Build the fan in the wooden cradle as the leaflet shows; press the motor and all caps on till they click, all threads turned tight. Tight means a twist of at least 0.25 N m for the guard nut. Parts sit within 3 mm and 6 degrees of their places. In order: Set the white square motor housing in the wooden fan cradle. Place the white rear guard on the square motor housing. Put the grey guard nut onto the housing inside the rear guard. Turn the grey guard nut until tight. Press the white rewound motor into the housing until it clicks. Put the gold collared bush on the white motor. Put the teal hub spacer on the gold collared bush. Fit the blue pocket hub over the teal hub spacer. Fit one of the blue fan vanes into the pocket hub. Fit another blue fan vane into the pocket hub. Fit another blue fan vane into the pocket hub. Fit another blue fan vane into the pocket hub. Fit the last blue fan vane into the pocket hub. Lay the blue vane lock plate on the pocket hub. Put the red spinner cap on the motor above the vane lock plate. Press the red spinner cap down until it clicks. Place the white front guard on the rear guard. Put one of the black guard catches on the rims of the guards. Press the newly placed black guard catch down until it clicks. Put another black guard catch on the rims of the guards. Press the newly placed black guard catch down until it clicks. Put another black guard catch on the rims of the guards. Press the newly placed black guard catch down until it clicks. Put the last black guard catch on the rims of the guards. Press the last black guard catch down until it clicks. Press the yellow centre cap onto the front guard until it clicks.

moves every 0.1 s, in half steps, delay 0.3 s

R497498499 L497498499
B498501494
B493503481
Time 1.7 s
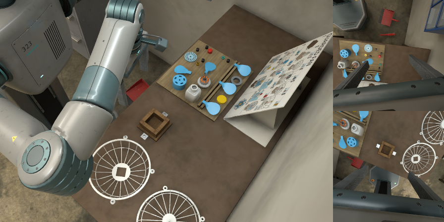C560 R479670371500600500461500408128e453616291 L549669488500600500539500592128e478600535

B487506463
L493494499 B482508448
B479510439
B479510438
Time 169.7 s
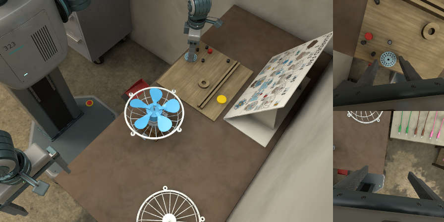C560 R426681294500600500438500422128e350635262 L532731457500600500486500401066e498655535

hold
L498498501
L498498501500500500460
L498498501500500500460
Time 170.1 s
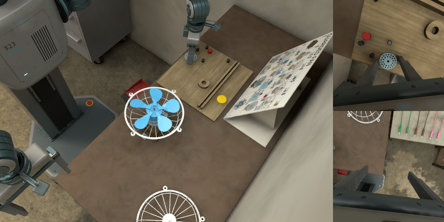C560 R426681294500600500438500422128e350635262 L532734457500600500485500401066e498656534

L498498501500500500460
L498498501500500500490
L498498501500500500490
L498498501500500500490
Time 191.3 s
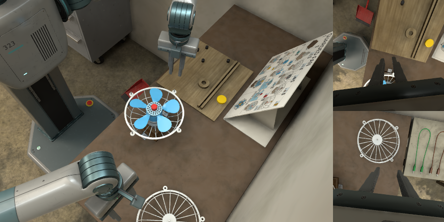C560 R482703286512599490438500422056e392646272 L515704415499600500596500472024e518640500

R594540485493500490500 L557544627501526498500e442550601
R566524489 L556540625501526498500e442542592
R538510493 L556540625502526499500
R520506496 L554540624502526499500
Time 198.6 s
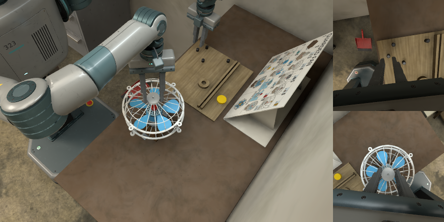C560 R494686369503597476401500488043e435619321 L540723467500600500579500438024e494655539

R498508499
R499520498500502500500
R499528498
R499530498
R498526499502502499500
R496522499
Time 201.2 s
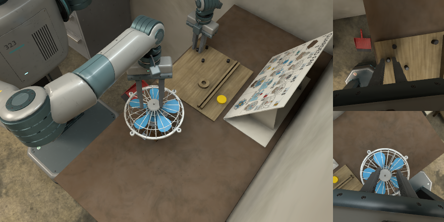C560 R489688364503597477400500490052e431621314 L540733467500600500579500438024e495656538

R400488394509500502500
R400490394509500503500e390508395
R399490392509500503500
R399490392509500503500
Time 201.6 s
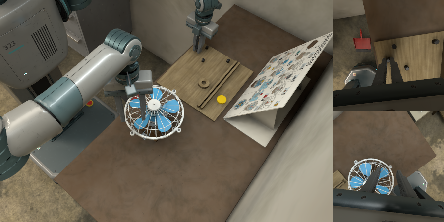C560 R475685347503598483401501490052e416621295 L540734467500600500579500438013e494656538

R399490392509502503500
R399490392509502502500
R399490392511500501500
R399488392511500501500e360524437
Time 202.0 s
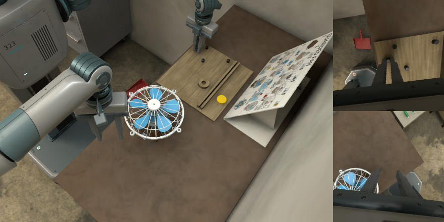C560 R459684330502599488401501490052e396623279 L540734467500600500579500438013e494656538

R399490392509500503500e359524448
R401488392509500503500e362524458
R403490397509500503500e369528466
R411490405509500502500
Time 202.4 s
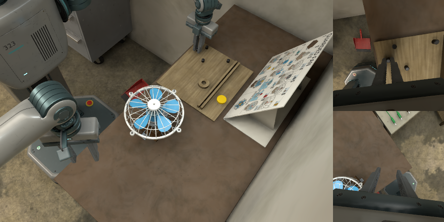C560 R444682313502600494400501490052e374627268 L540734467500600500579500438013e494656538

R428492425
R448494445504500501500
R470496469
R485498486
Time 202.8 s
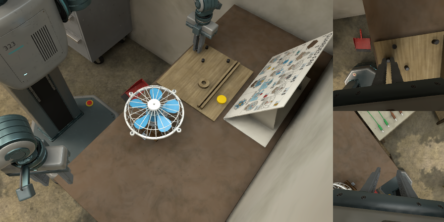C560 R431681299501600499400501490052e358630264 L540734467500600500579500438013e494656538

hold
hold
hold
L498486499
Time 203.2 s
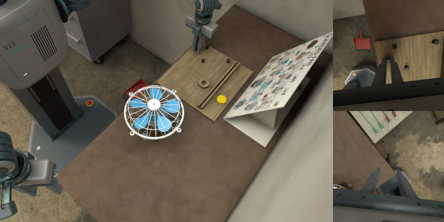C560 R426680293500600500400500490052e349633263 L540734467500600500579500438013e494656538

L495470497
L489444483
L476426461
L461422430e533478465
L447428407e547472448
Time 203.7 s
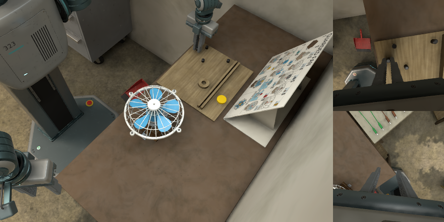C560 R426680294500600500400500490052e349633263 L540730466500600500579500438013e494656538

Re502496501 L438436391e556466435
L434440384
L432440383
L432438383
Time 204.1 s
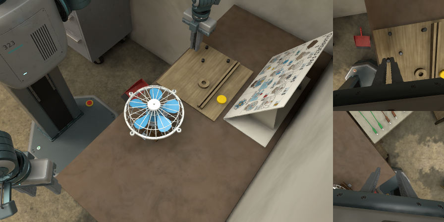C560 R426680293500600500400500490052e349632263 L533719454501600500579500438013e500652532

L432440383
L432442383
L432442383e554448386
L431442381e550444381
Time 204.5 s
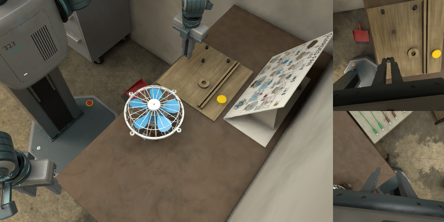C560 R426680293500600500400500490052e349632263 L523710435501600500579500438013e510646519

L431442381498502501500e542442375
L432442383e537444370
L432444383e529444366
L431446381e522446362
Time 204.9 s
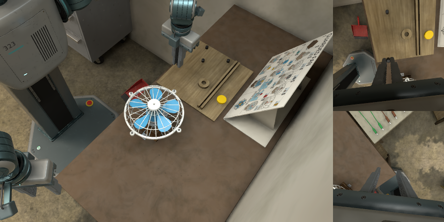C560 R426680293500600500400500490052e349632263 L512701416501600500578500438013e518638501

L431452379e514448358
L430456377e507452356
L428460377e500454354
L428466377e492460354
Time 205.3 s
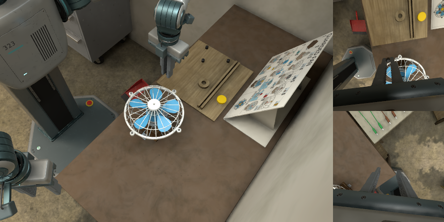C560 R426681293500600500400500490052e349632263 L502693397501600500578500438013e522629479

L428480377e486470354
L429496375e481480353
L429514375500502500500e478492354
L431528379e472504358
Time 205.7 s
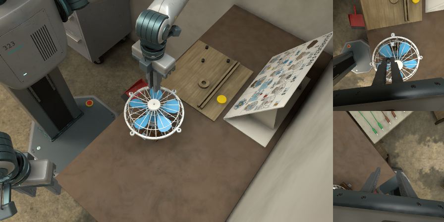C560 R426681293500600500400500490052e349632263 L491687377500600500578500438013e521622456

L435544388e472518371
L444552402498500501500e475526387
L458548429e482526418
L472538456
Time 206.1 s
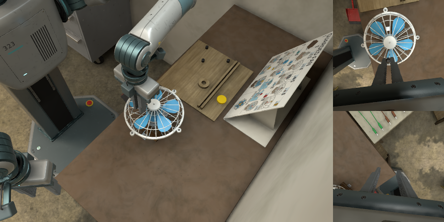C560 R426681293500600500400500490052e349632263 L480691358500600501578500437013e517621433

L485524477
L493514490
hold
R499498502 L498502499
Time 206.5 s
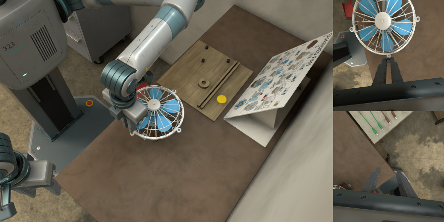C560 R426681293500600500400500490052e349632263 L475697348500600501578500437013e514624423

hold
hold
hold
hold
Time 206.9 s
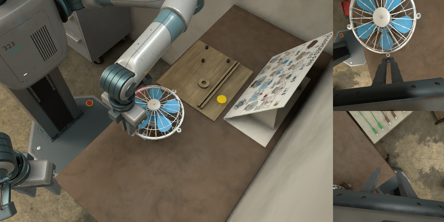C560 R426681293500600500400500490052e349632263 L474699347500600500578500437013e514625422

hold
L502498506
L502498508
hold
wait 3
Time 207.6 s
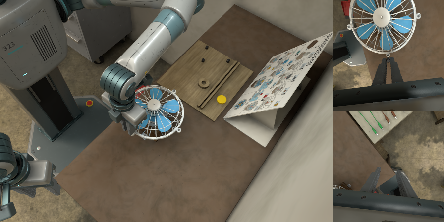C560 R426681293500600500400500490052e349632263 L474699347500600500578500437013e514625422

L502508506
L504516507
L505524509
L504526507
L502524506
L501522504
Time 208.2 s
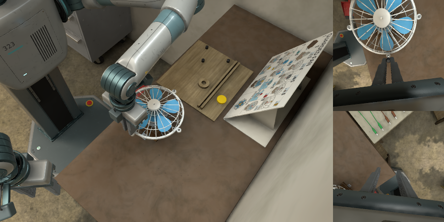C560 R426681293500600500400500490052e349632263 L475700348500600500578500437013e515625422

L501518504
L499516502
L499510502498500501500
hold
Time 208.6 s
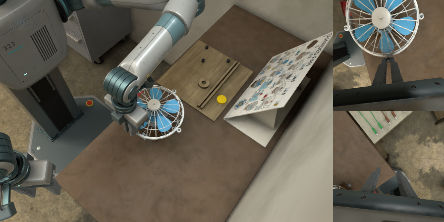C560 R426681293500600500400500490052e349632263 L475704348500600500578500437013e516628423

hold
hold
L499498502500500500510
L499498504500500500508
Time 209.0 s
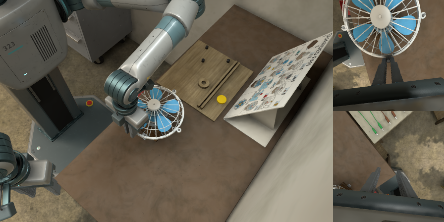C560 R426681293500600500400500490052e349632263 L475706348500600500578500437013e516629423

hold
hold
L501498502
L501492502
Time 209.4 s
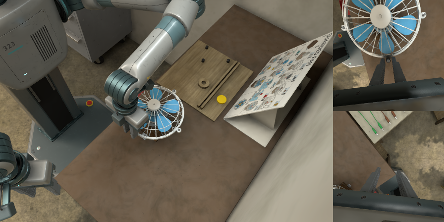C560 R426681293500600500400500490052e349632263 L475706348500600500578500437021e516629423

L501486502
L499480502
L499478502
hold
L501490504
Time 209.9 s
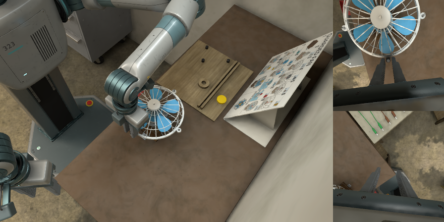C560 R426681293500600500400500490052e349632263 L475705348500600500578500437021e516629423

L501494504
L501496504500500500479
hold
hold
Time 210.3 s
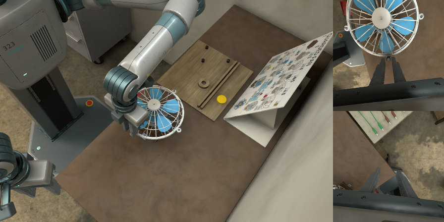C560 R426681293500600500400500490052e349632263 L475703348500600500578500437021e516628423

hold
L499500502
L498508501
L495516497
L493524496
L492528494e497512484
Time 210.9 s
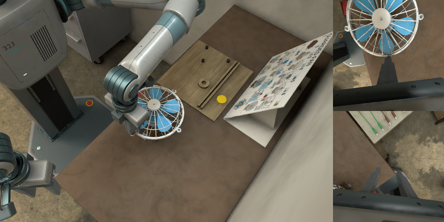C560 R426681293500600500400500490052e349632263 L475703348500600500578500437000e516628423

L493532496
L498534499
L498532501
hold
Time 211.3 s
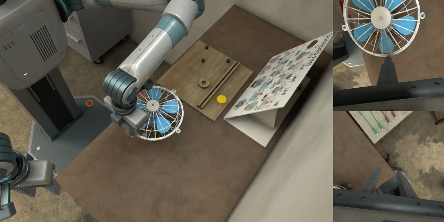C560 R426680293500600500400500490052e349631263 L474705347500600500578500437000e515629421

hold
hold
hold
hold
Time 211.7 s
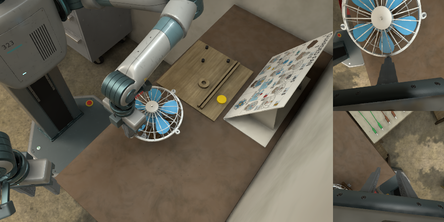C560 R426680293500600500400500490052e349632263 L474706347500600499578499437000e515629421

L504514505
L506502507
L507492508
L510482512
L508472512
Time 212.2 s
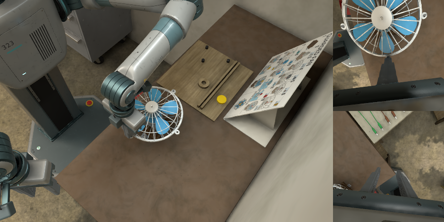C560 R426681293500600500400500490052e349632263 L474706347500600500578500437000e515629420

L508458514
L515440531
L530424552
L546422578e517462591
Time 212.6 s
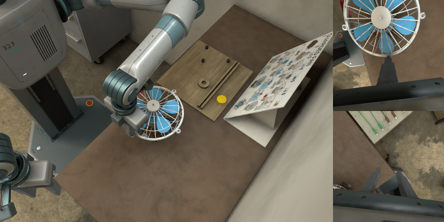C560 R426681293500600500400500490052e349632263 L475704348499600500578500437000e516627423

L559430601
L568448617
L575468626500500500524
L576488630e521516642
